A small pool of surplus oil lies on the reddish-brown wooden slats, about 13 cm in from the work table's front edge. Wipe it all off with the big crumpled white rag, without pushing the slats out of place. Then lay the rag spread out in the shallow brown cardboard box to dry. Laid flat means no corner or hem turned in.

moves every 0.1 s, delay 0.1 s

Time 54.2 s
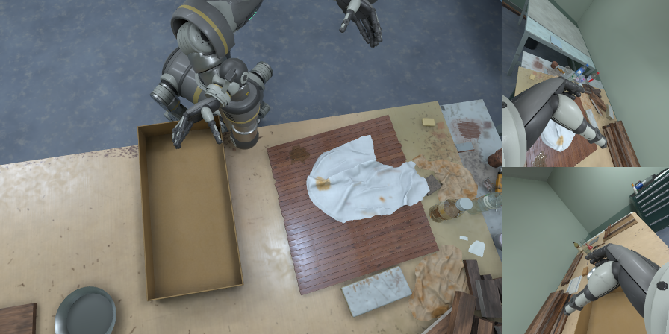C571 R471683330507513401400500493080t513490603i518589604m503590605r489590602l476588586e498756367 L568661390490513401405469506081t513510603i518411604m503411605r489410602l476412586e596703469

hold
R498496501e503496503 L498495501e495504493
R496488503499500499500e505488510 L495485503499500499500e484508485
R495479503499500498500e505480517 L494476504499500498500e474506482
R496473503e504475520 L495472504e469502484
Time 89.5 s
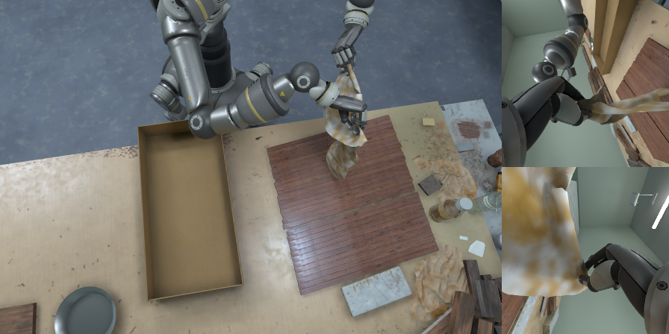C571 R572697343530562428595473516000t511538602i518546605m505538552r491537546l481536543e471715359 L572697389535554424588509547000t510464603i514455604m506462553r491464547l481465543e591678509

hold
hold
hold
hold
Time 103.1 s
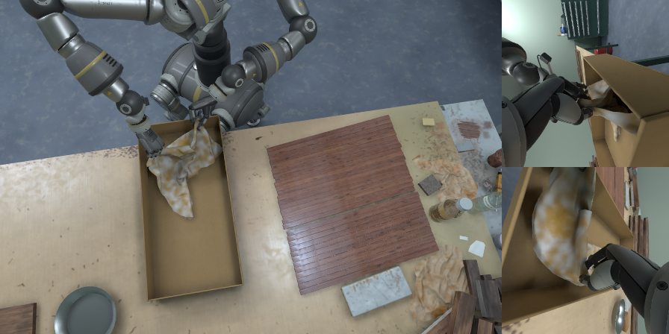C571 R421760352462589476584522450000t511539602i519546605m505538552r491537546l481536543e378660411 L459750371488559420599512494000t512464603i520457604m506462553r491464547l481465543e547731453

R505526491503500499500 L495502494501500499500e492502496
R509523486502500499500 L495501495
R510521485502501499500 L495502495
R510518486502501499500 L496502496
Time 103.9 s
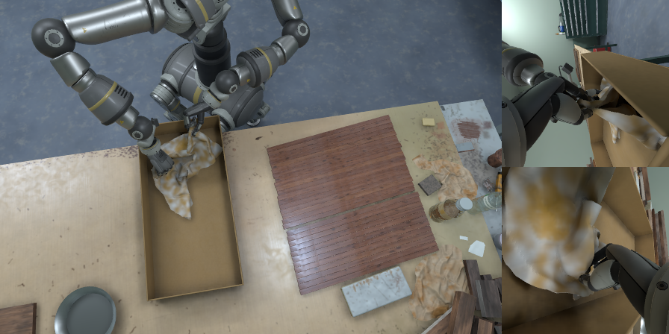C571 R427776343465592482584523451000t511539602i518545605m505538552r491537546l481536543e381673395 L456752367489560421599511495000t512464603i520457604m506462553r491464547l481465543e542731450

Rt504513494i498485493
Rt504517492i499482490
Rt505520490i500479488
Rt506523487i502475485
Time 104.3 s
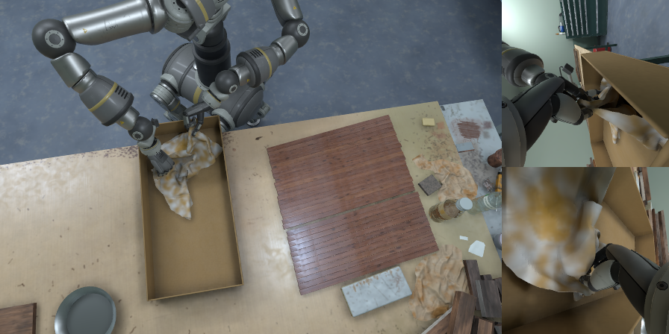C571 R427776343465592482584523451000t509539602i515546605m505538552r491537546l481536543e381673395 L456752367489560421599511495000t512464603i520457604m506462553r491464547l481465543e542732450

R500500500t506515493i502482491l501500500
Rt506511496i502486494
hold
R501495498499500500500 L502497499
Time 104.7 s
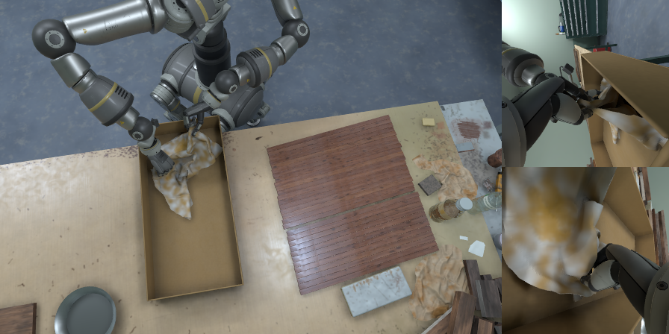C571 R427776343465592482584523451000t508539602i515546605m505538552r491537546l482536543e380673395 L456752367489560421599511495000t512464603i520457604m506462553r491464547l481465543e542731450

R503486494496499500500 L505492497499499501500
R505474489494498499500 L509486494498498502500
R508463485493498499500 L513480492498498503500
R510458483492498499500e499483511 L516476490497497503500
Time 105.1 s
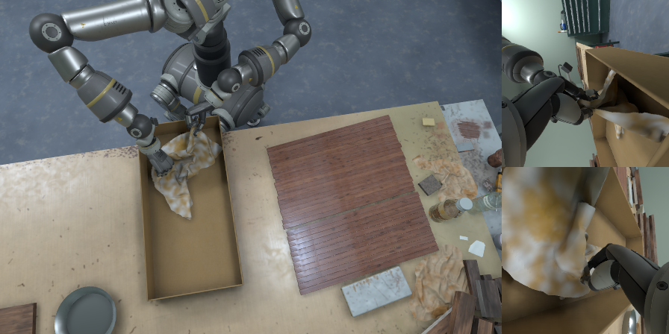C571 R429765339466590474585518451000t508539602i515547605m505538552r491537546l482536543e380668398 L459746365489558419599514496000t512464603i520457604m506462553r491464547l481465543e544729450

R511457482491498499500e499485512 L517475489497497502500
R512457482491498498500e500486510 L516475489497497502500e510485497
R514457483491498498500e501487508 L516475489497497502500e512478496
R515458482491497498500e502489505 L517474487497496502500e512474496
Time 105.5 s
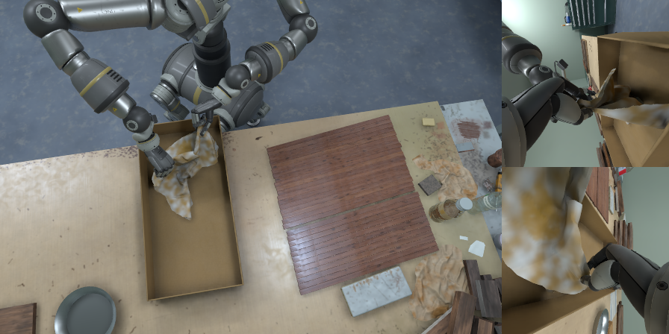C571 R434745330469586460587509452000t508539602i515547605m505538552r491537546l482536543e380661403 L467734360491554416598517500000t512464603i520457604m506462553r491464547l481465543e549722449

R518461481491497498500 L518474485497496502500e511473495
R520462479491497498500 L519473483496496502500e510472495
R521463477491497498500 L519473482496496502500e508471495
R521463477491497498500 L519472481496495502500e505475496
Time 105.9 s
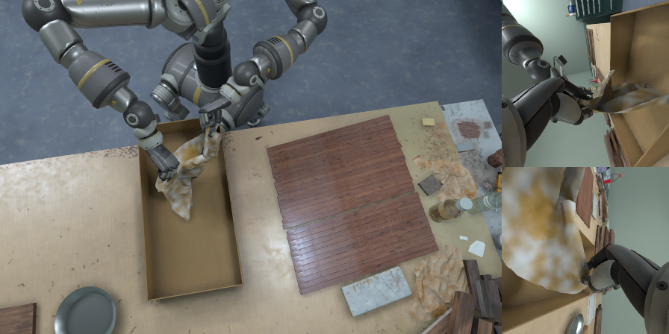C571 R443728320473581448589501455000t508539602i515546605m505538552r491537546l482536543e382658402 L475722352495549413598520506000t512464603i520457604m506462553r491464547l481465543e553710447

R522464478491497497500 L518472481496495502500e504475497
R522464478491498497500 L519473482496495502500e503475497
R522464478491498497500 L520473482496495502500e502478497
R522464478491497497500 L519472481496494501500e500476497
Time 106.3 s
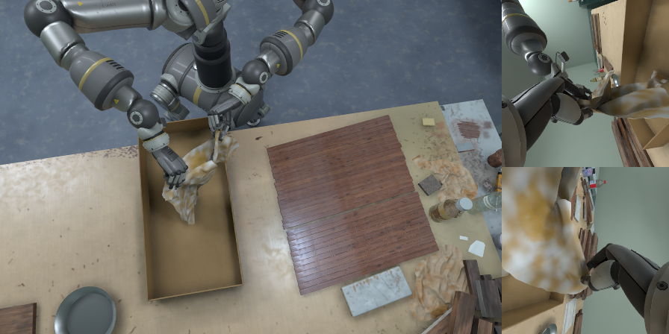C571 R452713311478575438591492459000t508539602i515546605m505538552r491537546l482536543e384659398 L482711345500544410597524511000t512464603i520457604m506462553r491464547l481465543e555701446

R523463478491497497500 L518472481496494501500t502487495
R522463479491497496500 L519472482496495502500
R523464479491497496500t506513494i502483492 L519473482495495502500
R523464479492497496500t507517492i503480490 L519472481495494501500
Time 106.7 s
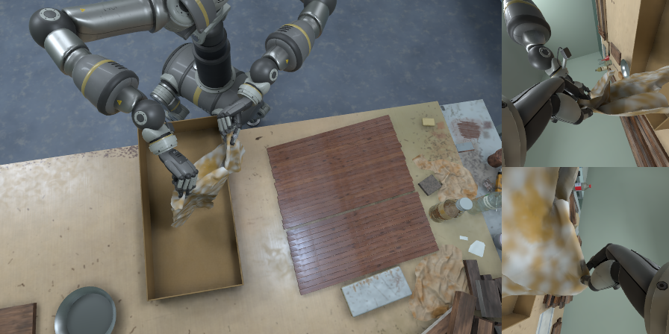C571 R462697301485567427592482465000t508539602i515546605m505538552r491537546l482536543e387660392 L491698336506539408595527518000t512463603i520457604m506462553r491464547l481465543e554692445

R523464479492498496500t506513494i502483492 L519473481495494501500e493480496
R520468482492498496500 L517476483495495501500e494479497
R516475486492498496500t507516492i503480490 L513481488496496502500e495489497
R510485491494498497500t508520490i504477488 L508489492497498501500e497498498
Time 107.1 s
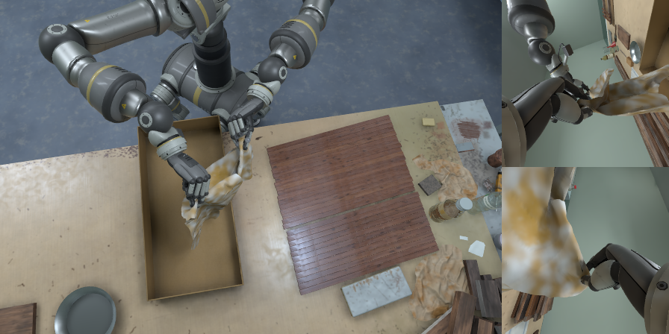C571 R472681292491557418592472471000t508539602i515546605m505538552r491537546l482536543e393665382 L499686328513532406592531524000t512463603i520457604m506462553r491464547l481465543e551683443

Rt507518491i503478489 L503495496
R500498500t507511496i502485494
hold
Rt506512495
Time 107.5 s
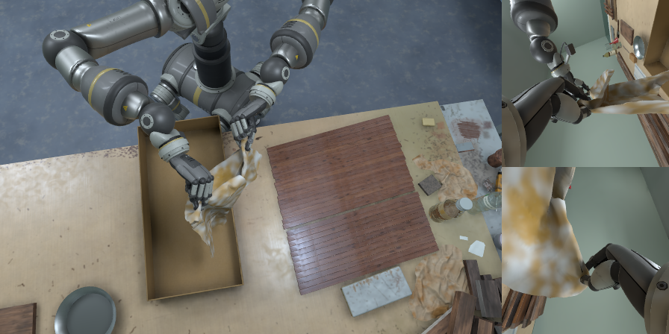C571 R473679291493555417592471473000t510540602i520543605m505538552r491537546l482536543e393666381 L500685327514530406592531523000t509460602i520459604m506462553r491464547l481465543e551683443

hold
hold
Ri496491495
hold
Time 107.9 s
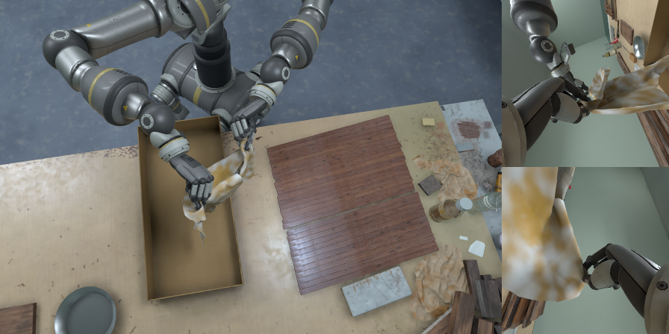C571 R473679291493555417592471473000t508544600i519540603m505538552r491537546l482536543e393666381 L500685327514530406592531523000t509459601i520460603m506462553r491464547l481465543e551683443

hold
Ri499490495
R500500500m500500501
hold
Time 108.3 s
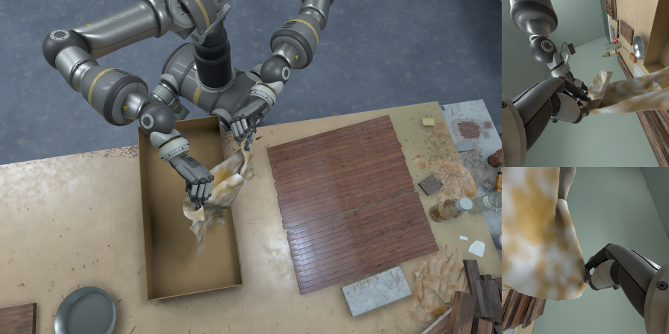C571 R473679291493555417592471473000t505544600i516542604m505538552r491537546l482536543e393666381 L500685327514530406592531523000t508458601i520460603m506462553r491464547l481465543e551683443

hold
hold
hold
hold
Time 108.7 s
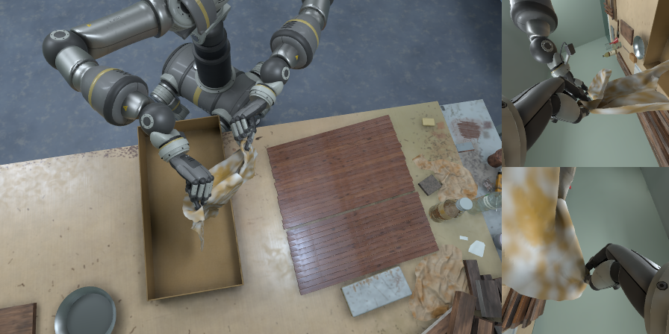C571 R473679291493555417592471473000t505544600i516542604m505538552r491537546l482536543e393666381 L500685327514530406592531523000t508458601i520460603m506462553r491464547l481465543e551683443

hold
hold
hold
hold
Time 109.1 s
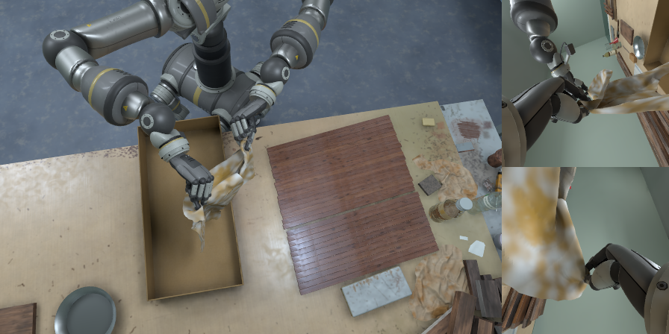C571 R473679291493555417592471473000t505544600i516542604m505538552r491537546l482536543e393666381 L500685327514530406592531523000t508458601i520460603m506462553r491464547l481465543e551683443

hold
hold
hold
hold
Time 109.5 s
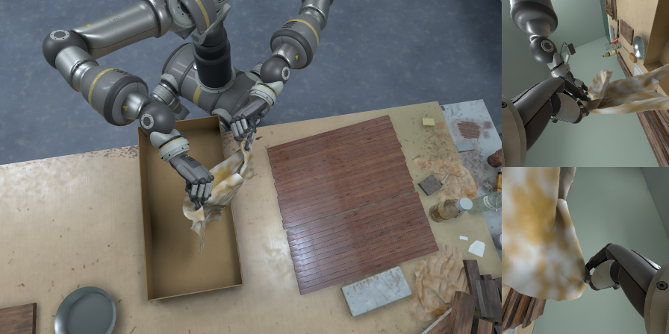C571 R473679291493555417592471473000t505544600i516542604m505538552r491537546l482536543e393666381 L500685327514530406592531523000t508458601i520460603m506462553r491464547l481465543e551683443

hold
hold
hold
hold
